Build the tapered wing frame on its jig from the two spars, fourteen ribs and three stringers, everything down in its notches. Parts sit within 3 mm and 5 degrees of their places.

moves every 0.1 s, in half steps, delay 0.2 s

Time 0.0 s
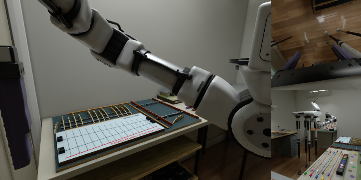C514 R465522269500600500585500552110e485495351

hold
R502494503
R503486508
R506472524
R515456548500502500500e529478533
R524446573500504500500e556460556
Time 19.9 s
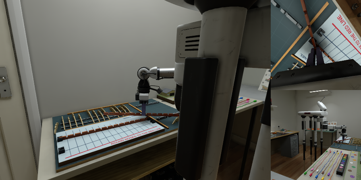C514 R509581437500600500500500400006e598520419

R423500412498458501500e416508543
R424500413498460501500
R428500416500462500500
R438502428500466500500
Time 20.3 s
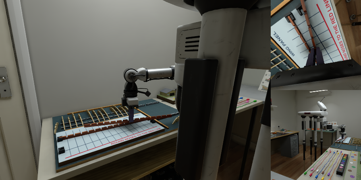C514 R492581418500600500531500405006e582520429

R452506445500474500500
R472506468498484501500
R486506485498492501500
R494502494
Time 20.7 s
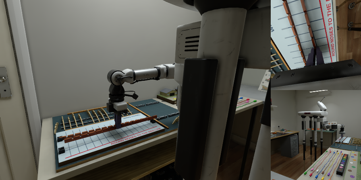C514 R479582402501600500553500415006e563519435

hold
R500500500
hold
hold
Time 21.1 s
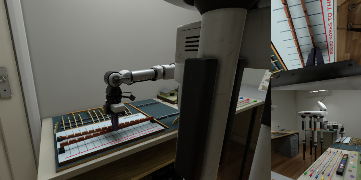C514 R477583400500600500556500417006e560520436

R500504500
R500508500501500502500
R500510500
R502510499
R502512499
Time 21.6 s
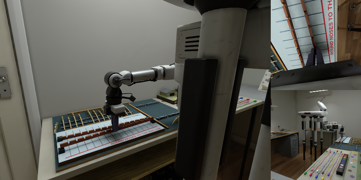C514 R477584400499600500556500417006e560520436

R500512500
R501512502
R500512500
R500510500
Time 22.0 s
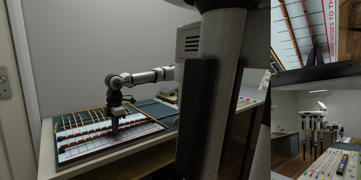C514 R477586400499600500556501417006e561522436

R500512500
R500510500
hold
hold
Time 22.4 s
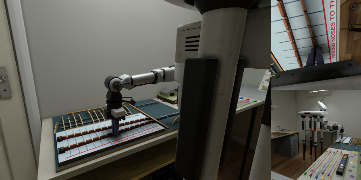C514 R477588400500600501556501417006e560522436

R500504500
R500502500500500500512
hold
hold
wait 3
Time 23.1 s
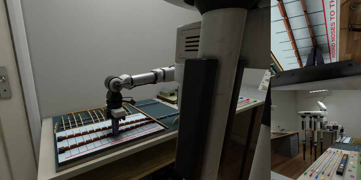C514 R477588400500600500556501417009e560522436

R500498500
R500490500
R498482501
R494476506500506500500
R487476516500514500500
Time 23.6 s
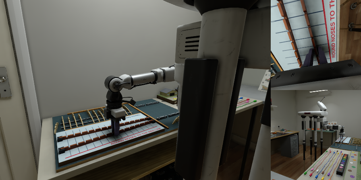C514 R477587400500600500556501417018e560522436

R471484536500528500500
R457492555499542498500
R443498571499554498500
R433500580500562500500e456504505
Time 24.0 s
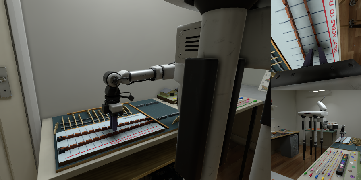C514 R474583404500600501547501412018e559520436

R431500584501564502500e450508504
R429500585501566502500
R429500585501568502500
R429500585501568502500
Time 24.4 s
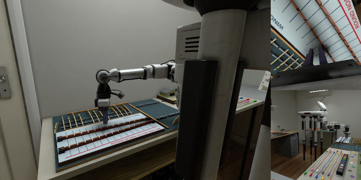C514 R460582420500600500505499400018e549520437

R429500585500566500500
R429500585500566500500
R429502585503566501500
R434500582503562501500
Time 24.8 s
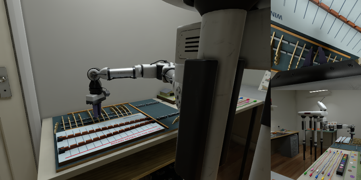C514 R445582438500600499457499410018e536520437

R444500568501552502500
R456502553501542502500
R473502535503526501500
R488500518503512501500
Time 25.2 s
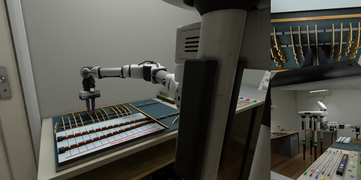C514 R431582455500600498422499438018e520521434

R494498506
hold
R500500500
hold
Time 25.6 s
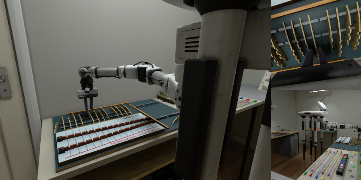C514 R428582460500600499415499448018e514522432

hold
hold
R500508500
R500514500
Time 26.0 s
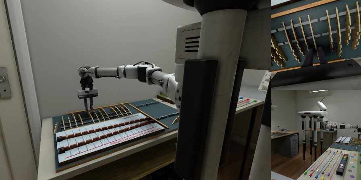C514 R427582460499600500415499448018e514522432

R500522500499502498500
R500526500
R500526500500500500500
R500520500
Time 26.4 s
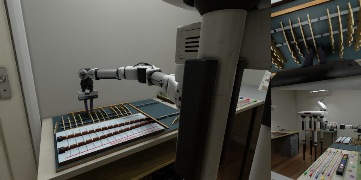C514 R428586460500600499414500449018e514523432

hold
R500502500500500500482
hold
hold
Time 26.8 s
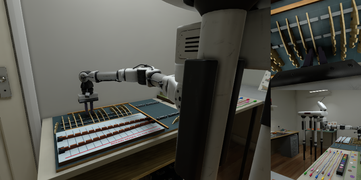C514 R428589460500600499414500448018e514525432

hold
hold
hold
R500498500
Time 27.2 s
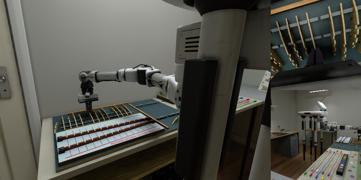C514 R427589460500600499414500448004e514525432

R500490500
R500480500
R500468500
R501460497500498500500
R501464490500488500500
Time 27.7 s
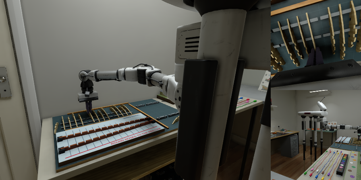C514 R427587460500600499414500448003e514524432

R500472478500476500500
R501486458499454498500
R502496441499432498500
R503500428500416500500
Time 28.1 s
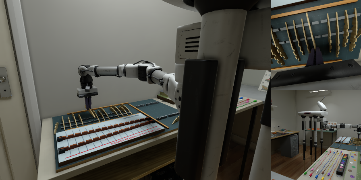C514 R428580457500600500419500441003e515520433

R503500421500408500500
R503500417500406500500
R502500415499404498500
R504500416499404498500e501508502
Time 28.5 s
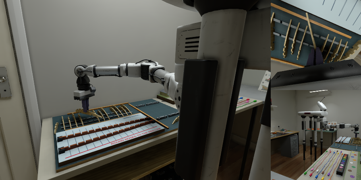C514 R428579443500600500466500406003e518519434

R504500416497404499500
R504502416498404501500
R503502417500402500500
R503500417499402498500
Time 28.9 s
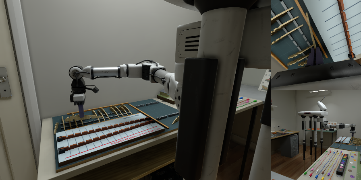C514 R429579425500600500536500407003e519520434

R503500417499404498500
R504500416500404500500
R504500416500404500500
R503500417499406498500
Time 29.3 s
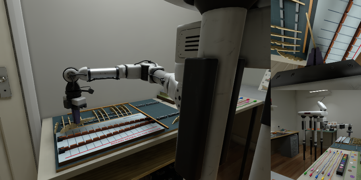C514 R430579407500600500589500454003e517521433

R503500421499410498500
R502500434497422499500e475510490
R503500450497440499500e481514493
R501500468500464500500
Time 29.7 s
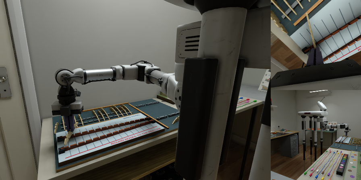C514 R431579389500600501598500522003e511521431

R499500484500482500500
hold
R502502499500498500500
hold
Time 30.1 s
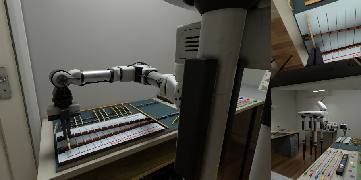C514 R431579382500600500586500551003e508522430

R500500500
hold
R500504500
R500508500
R500510500
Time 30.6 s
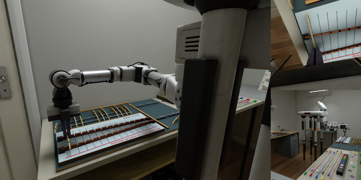C514 R431579381500600500586500552003e508522430

R500510500
R500512500
R500512500
R500512500
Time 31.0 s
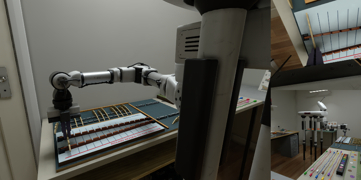C514 R431581381500600500586500552003e508523430

R500512500
R500512500
R500514500
R500514500
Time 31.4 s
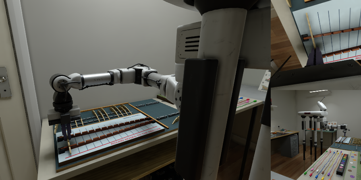C514 R431584381500600500586500552003e508525430

R500514500
R500518500
R500520500
hold
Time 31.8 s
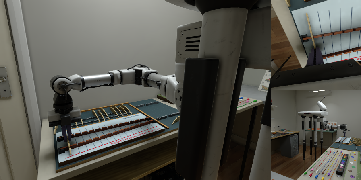C514 R431585381500600500586500552003e508525430

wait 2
R500512500
R500506500500500500512
R500504500
hold
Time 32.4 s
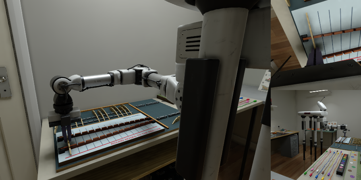C514 R431585381500600500586500552003e508525430

hold
R500498500
R500490500
R501482502500502500500
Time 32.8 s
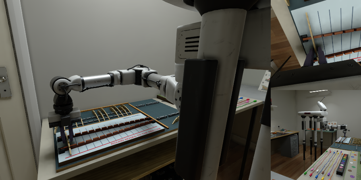C514 R431586381500600500586500552015e508525430

R503478505500506500500
R504476514500512500500
R510482534500528500500
R519492555500548500500
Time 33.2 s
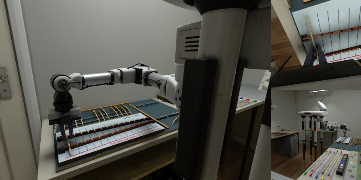C514 R431583382500600500587500550015e508524430

R528498575500568500500
R532500589500580500500
R535500597500586500500
R535500601500590500500
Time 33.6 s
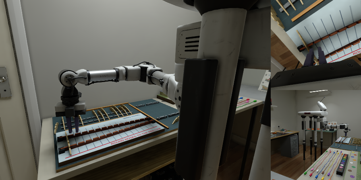C514 R435580393500600500598500519015e516522433

R535500601500590500500
R535500601500590500500e556502509
R535500601500590500500e552504506
R535500601500590500500
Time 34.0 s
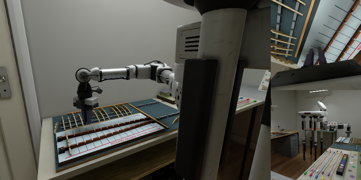C514 R443580414500600500589500455015e531521436

R537500600502590499500
R536500598502590499500
R534500600500588500500
R535500601500588500500
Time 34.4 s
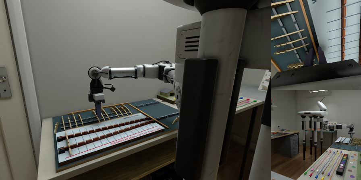C514 R450580436500600500541500409015e541521437

R537500600500590500500
R536500598502590499500
R533500598503588501500
R533502593503584501500
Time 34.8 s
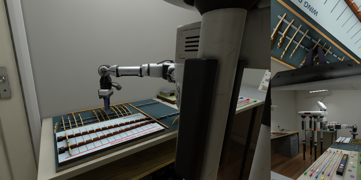C514 R458580457500600499475499403015e546520437

R528506580500570500500
R521510561500554500500
R512512537502534499500
R507512517503518501500
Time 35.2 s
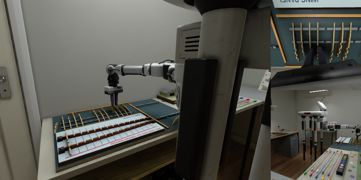C514 R465580477500600499424499435015e547520437

R502506506
R501502502500500500500
hold
hold
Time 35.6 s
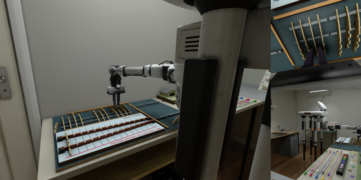C514 R467583482500600500414500449015e546521437

hold
R500508500
R500516500
R499526498
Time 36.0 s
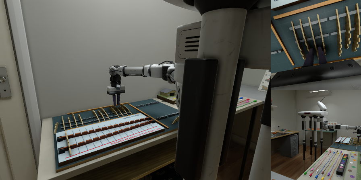C514 R467583482500600500414500448015e546521437

R499530498
R500526500
R500520500
hold
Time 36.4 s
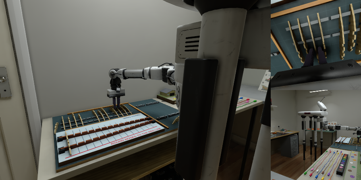C514 R467588482500600499414500448015e546524438

R500502500500500500484
hold
hold
hold
hold
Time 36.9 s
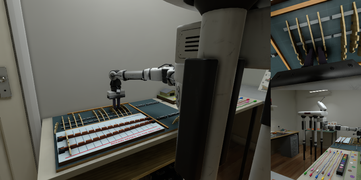C514 R467590482500600499414500448015e546525438

hold
hold
R500492500
R500480500
R500464500
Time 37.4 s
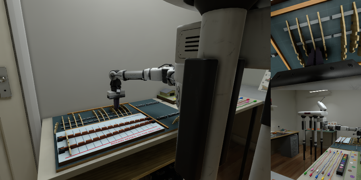C514 R467590482500600499414500448003e546525438

R498454497500496500500
R495454484500486500500
R492460469500472500500
R485474448499452498500
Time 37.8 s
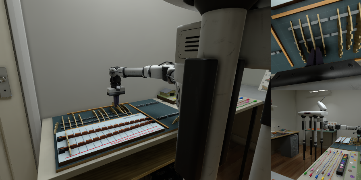C514 R467583482500600500415500447003e546522437

R476486427499432498500e509502499
R472496410500418500500e506508501
R472500406500412500500e504500499
R470500403497408499500e497500499
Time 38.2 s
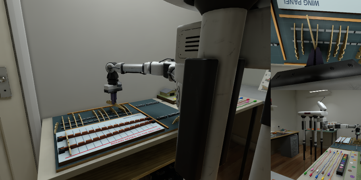C514 R463577471500600500438500422003e547519437

R470500400497408499500
R470502400500408500500
R470500403500408500500
R470500403499408498500
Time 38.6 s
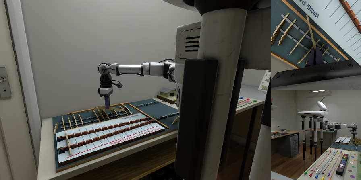C514 R457577450500600500500500400003e547519437

R469500401499408498500
R469500401498408501500
R470500403498408501500
R471500402499408498500
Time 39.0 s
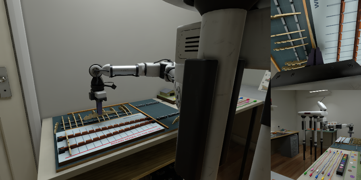C514 R451577429501600501564500423003e541519437

R470500403499408498500
R470500403498410501500e441510491
R471500404498412501500e440514489
R475500414500420500500
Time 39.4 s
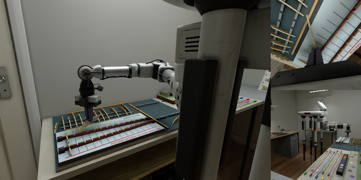C514 R444577408500600501598500482003e530520436

R479502428500432500500
R484508451500452500500
R491514472500472500500
R497516488500488500500
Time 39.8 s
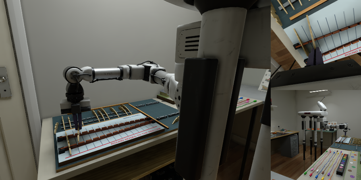C514 R439577389500600500592500540003e518522434

R499514496
R499508498
hold
hold
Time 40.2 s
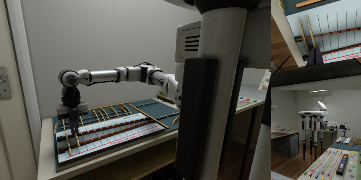C514 R437580385500600500586500552003e515523433

hold
R499502503
R499506503
R499510503
R500510500
